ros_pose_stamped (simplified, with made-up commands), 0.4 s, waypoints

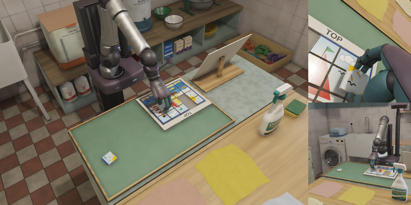R 497 54 71, -5 0 -100, 99 -9 -5, 45, tips 15 16 124, 24 76 125, 6 76 125, -11 43 56, -22 42 51. Base. Camera 1216 -446 950, -60 37 -70, 57 82 -5
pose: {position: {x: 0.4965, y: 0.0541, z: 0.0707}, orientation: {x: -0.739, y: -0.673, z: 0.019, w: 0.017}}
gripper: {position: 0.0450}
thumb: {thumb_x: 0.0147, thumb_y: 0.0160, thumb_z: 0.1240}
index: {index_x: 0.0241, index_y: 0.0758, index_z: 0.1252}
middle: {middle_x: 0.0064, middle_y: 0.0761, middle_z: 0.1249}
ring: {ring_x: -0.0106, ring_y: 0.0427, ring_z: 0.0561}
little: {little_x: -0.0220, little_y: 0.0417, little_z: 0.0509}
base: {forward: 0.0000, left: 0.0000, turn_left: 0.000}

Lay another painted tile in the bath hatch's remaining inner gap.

pose: {position: {x: 0.4963, y: 0.1727, z: 0.0555}, orientation: {x: -0.713, y: -0.700, z: 0.024, w: 0.026}}
gripper: {position: 0.0301}
thumb: {thumb_x: 0.0158, thumb_y: 0.0338, thumb_z: 0.1211}
index: {index_x: 0.0234, index_y: 0.0673, index_z: 0.1240}
middle: {middle_x: 0.0060, middle_y: 0.0678, middle_z: 0.1229}
ring: {ring_x: -0.0103, ring_y: 0.0426, ring_z: 0.0560}
little: {little_x: -0.0216, little_y: 0.0417, little_z: 0.0509}
base: {forward: -0.0001, left: 0.0000, turn_left: 0.000}
